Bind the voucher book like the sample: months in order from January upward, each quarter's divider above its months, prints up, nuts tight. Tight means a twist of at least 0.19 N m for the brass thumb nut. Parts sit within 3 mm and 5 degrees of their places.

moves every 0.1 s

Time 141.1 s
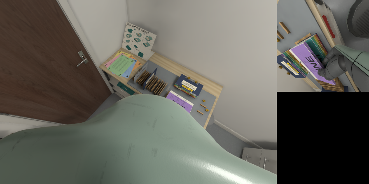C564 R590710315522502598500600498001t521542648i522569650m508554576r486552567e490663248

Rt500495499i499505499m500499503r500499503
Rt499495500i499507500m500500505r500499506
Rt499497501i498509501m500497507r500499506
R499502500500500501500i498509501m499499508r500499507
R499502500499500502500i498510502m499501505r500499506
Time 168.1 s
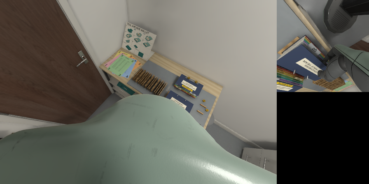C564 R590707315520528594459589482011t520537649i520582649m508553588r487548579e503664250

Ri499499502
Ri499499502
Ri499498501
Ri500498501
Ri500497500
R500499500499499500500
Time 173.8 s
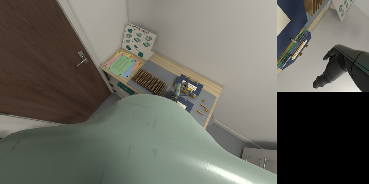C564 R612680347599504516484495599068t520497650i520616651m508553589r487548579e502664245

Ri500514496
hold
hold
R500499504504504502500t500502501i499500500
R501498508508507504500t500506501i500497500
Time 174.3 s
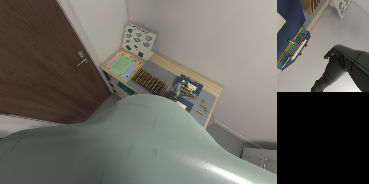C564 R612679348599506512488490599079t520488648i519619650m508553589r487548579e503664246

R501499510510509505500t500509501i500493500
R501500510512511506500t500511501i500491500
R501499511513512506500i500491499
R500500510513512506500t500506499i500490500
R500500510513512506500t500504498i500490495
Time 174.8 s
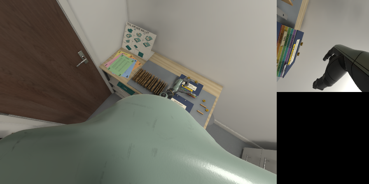C564 R613679353598516494512467594058t520502649i519604650m508553589r487548579e508664253

R500501510513512506500t499507499i500490490
R499503509512512506500t500508499i502490485
R498503509512512506500t500509495i502491485
R498503509512513506500t501511488i502491491
R498503509512513506500t502511482i502491496
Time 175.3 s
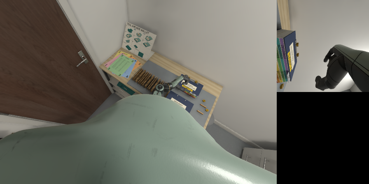C564 R612682357592531476537449578034t521517640i522587631m508553589r487548579e514663265

R498503509513512507500t502510485i501497499
R497503509513512507500t501509492i500497500
R497503508512513506500t500505499i500499500
R496503508512513506500t499501502i500494498m500500499r500500499
R496503508512513507500t500496499i500499500m500500501r500500501
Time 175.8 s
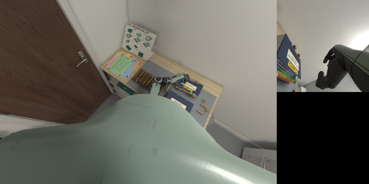C564 R609684361580548466559438552021t521526631i523580629m508553589r487548579e517660280

R496503508512513507500t501499498r500500501
R496503508511513507500t501504498
R495503508511513507500
R495502508512513507500t500504500
R496502507512513507500t500505499i501494498m500500498r500500498
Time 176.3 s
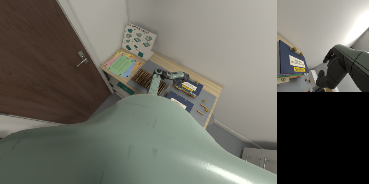C564 R606687365564566461576439521019t522530628i523582630m508553590r487548580e521653294

R496502507512513507500t500501500i500501500m499500500r500500499
R495502507512513507500i500501500
R495502507511513507500m500500501r500500501
R495502507511513507500
R495501507511513507500
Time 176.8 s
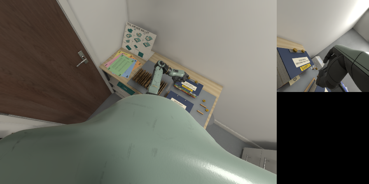C564 R603689369545582464585448487018t522530628i523582630m508553590r487548580e524646307

R494501507511514507500
R494502507511514507500
R495502507511513507500
R495502507511513507500
R494502507512514507500
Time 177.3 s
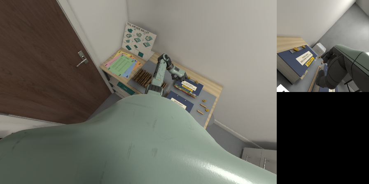C564 R598691373525593474583465456018t522530628i523582630m508553590r487548580e529637316

R493502507511514507500
R494502507511513507500
R494502508511514507500
R494503507510514508500
R494502508510513507500
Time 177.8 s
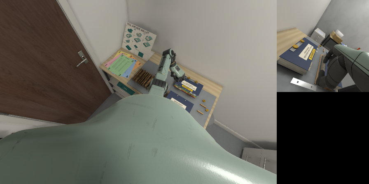C564 R594693378508599490570487430018t522530628i523582630m508553590r487548580e534630322

R495501507509513506500
R496501505507510505500
R497501504506507504500
R498501502503504503500
hold
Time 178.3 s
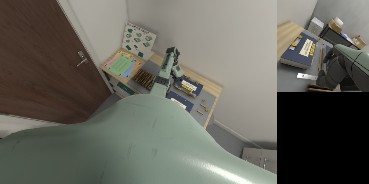C564 R592693381500600500560500420018t522530628i523582630m508553590r487548580e537627324

R500500500500500500500
hold
hold
R500504500e500505500
R500511500e500512500
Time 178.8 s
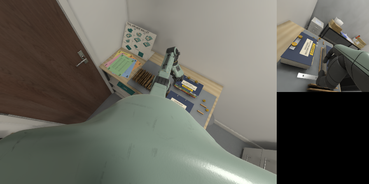C564 R592693381500600500560500420018t522530628i523582630m508553590r487548580e537626324

R500518500e500519500
R500523500e500521500
R500527500e500520500
R500524500e500520500
R500521500e500521500
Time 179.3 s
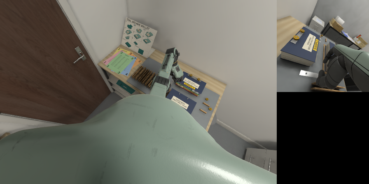C564 R592695381500600500560500420018t522530628i523582630m508553590r487548580e537625324

R500520500e500521500
R500520500e500521500
R500520500e500521500
R500520500e500521500
R500517500e500522499
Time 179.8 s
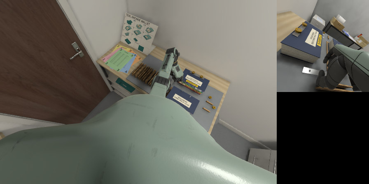C564 R592695381500600500560500420018t522530628i523582630m508553590r487548580e537625324

R500510500e499518499
hold
hold
hold
hold
hold
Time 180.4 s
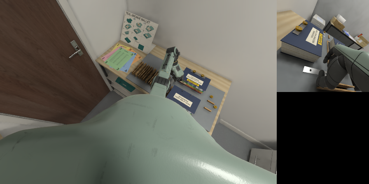C564 R592693381500600500560500420018t522530628i523582630m508553590r487548580e537627324

R499506499
R499512498
R499517498500499500500
R500519499
R500519500
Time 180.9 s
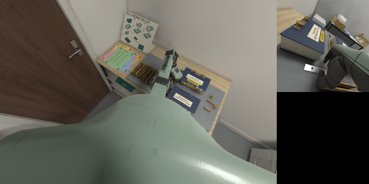C564 R592700380500600499560499420018t522530628i523582630m508553590r487548580e537626324

R500516500
R500512500
R500508500
R500504500
hold
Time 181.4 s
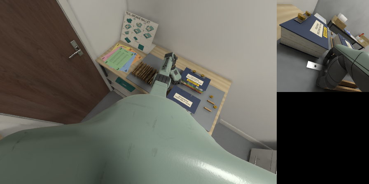C564 R592706380500600500560500420018t522530628i523582630m508553590r487548580e538624326

hold
Rt500503500i500497500
Rt500505500i500496500
hold
Rt500498500i501496501
Rt500497500i501496501
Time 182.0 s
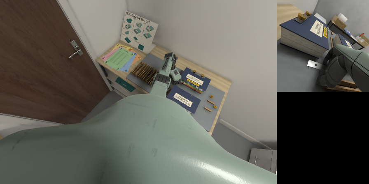C564 R592706380500600500560500420012t522534629i523578630m508553590r487548580e538624326

Ri501496500
Ri500495500
Ri500495500
hold
Ri499500500
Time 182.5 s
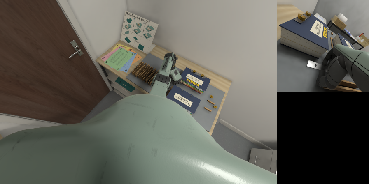C564 R592706380500600500560500420012t522531629i524572631m508553590r487548580e538624326

Rt500505499i500497499m500500498r500500499
Rt501510497i502493496m500499496r500500496
Rt501512496i502490495
Rm500500496r500500496
R500500500t501510496i502488495m500500496r500500497
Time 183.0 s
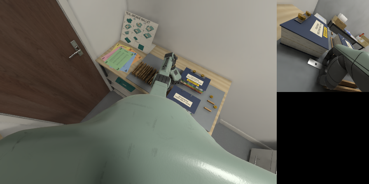C564 R592706380500600500560500420007t523535628i524572630m508552586r487548576e538624326

R500499500m500500496r500500497
R500496500t500509496m500500496r500501497
R500494500m500500496r500501497
R500492500
R500491500m500500497r500501497
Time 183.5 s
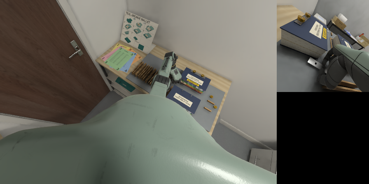C564 R592703380500600500560500420007t523536629i525571631m508552579r487549571e538625325

R500493500
Rm500501498r500501498
R500499500
R500499500m500502498r500502499
hold
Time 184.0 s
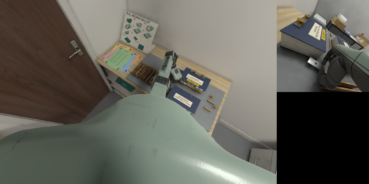C564 R592702380500600500560500420007t523536629i525571631m508554576r487551568e537626325

R500495500
R500488500
R500483500
R500482500
R499481501500498500500
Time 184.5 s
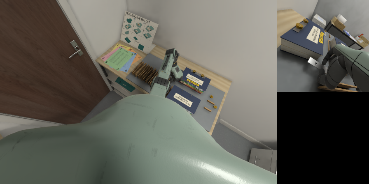C564 R592695380500600500560500420008t523536629i525571631m508555575r487552568e537628323

R499479503499494500500
R499479506499489499500
R499482507499485499500
R500484505499483499500
R501485502499483499500
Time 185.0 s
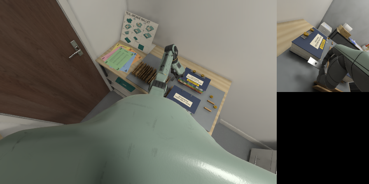C564 R592685383502600499577498436008t523536629i525571631m508555575r487552568e534633320

R502488497499483499500
R504488493499482499500
R506489489499482500500
R507490485499482501500
R506491484499482501500
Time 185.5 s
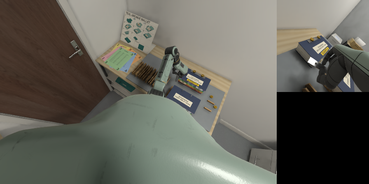C564 R594678379502600498594497465008t523536629i525571631m508555575r487552568e531643309

R506491483499482501500
R506491482499482501500
R506492482499483500500
R507493482499483500500
R507493481498482501500
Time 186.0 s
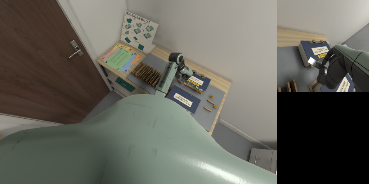C564 R597674369502600496600498499008t523536629i525571631m508555575r487552568e530651296

R507494480498482502500
R506495480499482501500
R506495480499482501500
R507495479498482501500
R507497479498483502500
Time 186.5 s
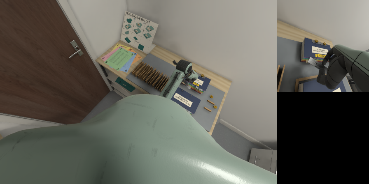C564 R601671357502600494594501534008t523536629i525571631m508555575r487552568e531655285

R507498479499483502500
R507500478499482501500
R507502479498482501500
R506507480498484502500
R506512482499485502500
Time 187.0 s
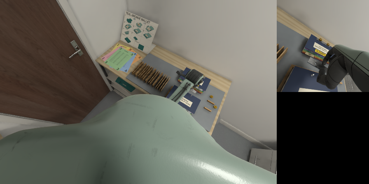C564 R605672346501600491578505563008t523536629i525571631m508555575r487552568e532658276

R505514484499488501500
R504514488499491501500
R503512492500494500500
R501508496500497500500
R500505498
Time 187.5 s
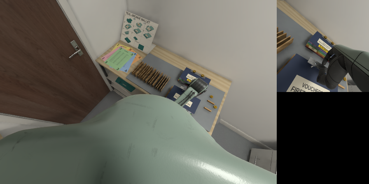C564 R607678340501600491567506574008t523536629i525571631m508555575r487552568e531659271

R500501499500499500500
R500500500
hold
hold
hold
R500502500
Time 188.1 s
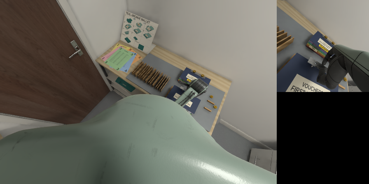C564 R607679340502600491566506575008t523536629i525571631m508555575r487552568e531659271

R500505500499501500500
R500506500
R500505500
R500506500
R500506499
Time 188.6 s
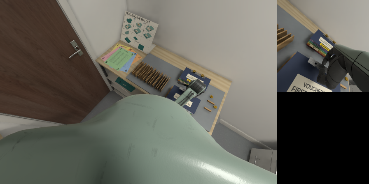C564 R607683340501599490567507574008t523536629i525571631m508555575r487552568e530660270

R499506500
R500506500
R500506500
R500506500
R499506500
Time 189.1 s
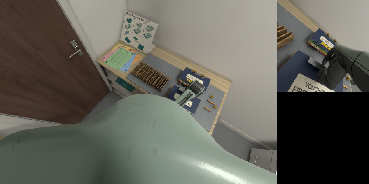C564 R607686340501599490567507574008t523536629i525571631m508555575r487552568e529660269

R499506500
hold
R500501500
hold
hold
R500500500
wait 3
Rt500506497i501493496
Rt500501500i500499500
Rt500499500i500501500
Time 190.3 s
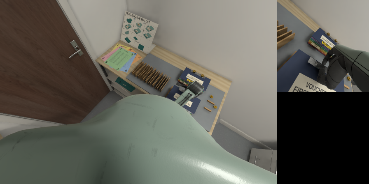C564 R607687340501599490567507574008t523536630i525571631m508555575r487552568e529660269

hold
R500501500t500498500i500502500
Rt500497500i499506500m500499505r500498504
Rt499494501i498509500m500499507r500497508
Rt499492501i498510500m500500507r500497508
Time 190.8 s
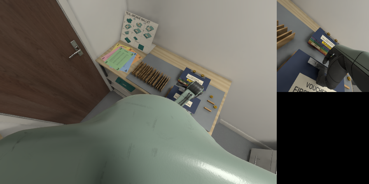C564 R607687340501599490567507574017t523530630i524579631m508553581r487549573e529660269

Rt499495500m500500507r500499506
Rt500499498m500499506r500499504
Rt500502498m500499505r500500503
Rt500502499m500499503
R500497500r500500501
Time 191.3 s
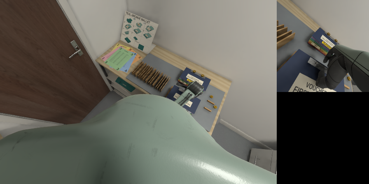C564 R607687340501599490567507574020t522528628i523584631m508552589r487549579e529660269

R500491500m500500501
R504483499500501500500
R514476499501504500500
R527476498501508500500
R541484498501512500500
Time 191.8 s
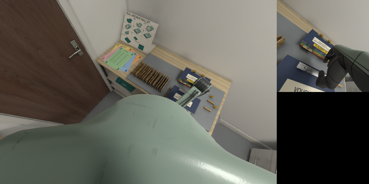C564 R615677339501600491573506568020t522529628i523584631m508552589r487548579e535658273

R550493498502515500500
R553499498503516499500
R553503497503515499500
R553506497502515498500
R553508497502516498500
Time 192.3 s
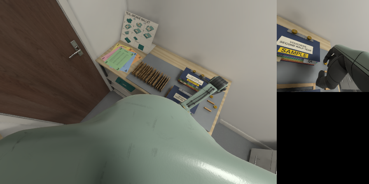C564 R644678338499600495590503544020t522529628i523584631m508553589r487548579e551650279

R552510497503516498500
R551513498503515498500
R548517498502514498500
R540520498502512498500
R525522499501508498500
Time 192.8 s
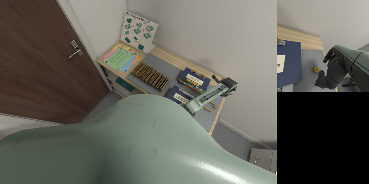C564 R669687337499600500598501520020t522529628i523584631m508553589r487548579e566639284

R512519500501504498500
R503510500
hold
hold
hold
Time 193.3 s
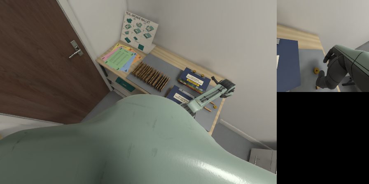C564 R671690337500600500598500518020t522529628i523584631m508553589r487548579e567637285

R500511500
R500522499
R500528499
R500527500500500500500
R500522500
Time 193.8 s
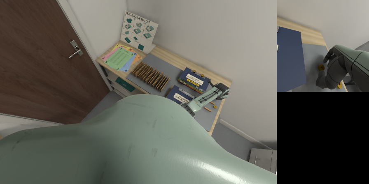C564 R671703337500600500598500518020t522529628i523584631m508553589r487548579e568637285

R500515500
R500508500
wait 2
Ri499501500
hold
Rt500503500i500496500
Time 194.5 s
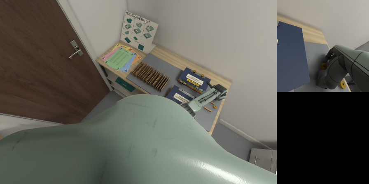C564 R671706337500600500598500518020t522529628i523584630m508553589r487548579e568637285

Rt500505500
Ri501495500
Rt500503500i501495500
Ri501495500
Rt500502500i500495500
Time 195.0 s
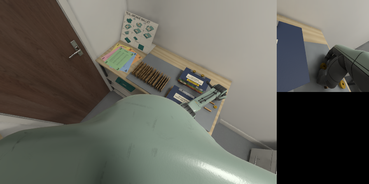C564 R671706337500600500598500518012t522534629i524577630m508553589r487548579e568637285

Rt500498500i499500500
Rt500502498i500497498m500500499r500500499
Rt501507497i501493497m500500496r500500496
Rt501510496i502491496
R500495500m500500496r500500496
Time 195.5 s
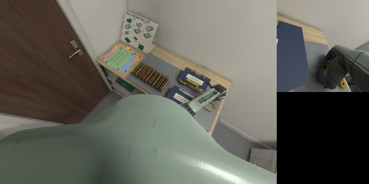C564 R671706337500600500598500518009t522536627i524575630m508553586r487548576e568637285

R500486500t501510497i502490496m500500496r500500497
R499474500m500500496r500500497
R496463500500498500500m500500496r500501497
R487463499500495500500m500500496r500501497
R475471498500491500500
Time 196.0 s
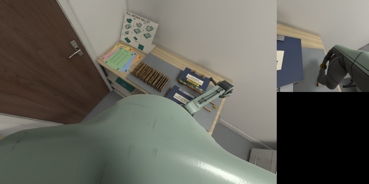C564 R667690336501600500597499523009t523536628i524575630m508553579r487549571e565640283

R467478497499487501500m500500497r500501497
R461481497499485501500
R456482497500483501500m500501498r500501498
R453484496500482501500
R453486496500481501500m500501499r500501499
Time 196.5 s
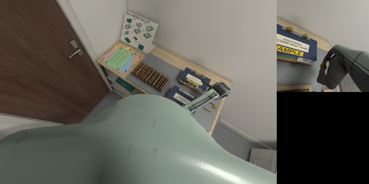C564 R644680334501600500586499551009t523536628i524575630m508554576r487551568e551651276

R453490496500481502500
R454492496500482502500
R457495496500483501500
R462498497500485501500
R470501498500488502500
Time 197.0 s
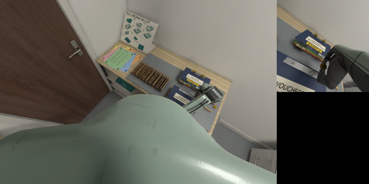C564 R622677333501600500566499575009t523536628i524575630m508554576r487551568e539658269

R478503498500491502500
R486504499500494501500
R493503500
R497501500500499501500
hold
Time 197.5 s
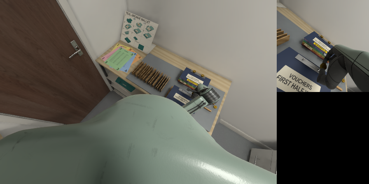C564 R616678332500600500560500580009t523536628i524575630m508554576r487551568e535659267

hold
R500505499
R500509499
R500510499
R500508499
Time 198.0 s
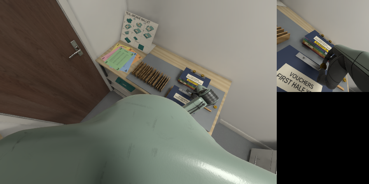C564 R616682332500600500560500580009t523536628i524575630m508554576r487551568e534659266

R500507500
R500506500
R500505500
R500505500
R500506500
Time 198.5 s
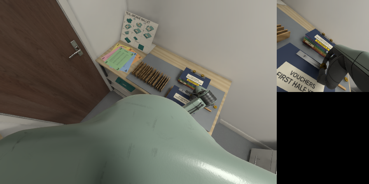C564 R616685332500600500560500580009t523536628i524575630m508554576r487551568e533660265

R500505500
R500503500
hold
hold
R497500497t501507497i501492497
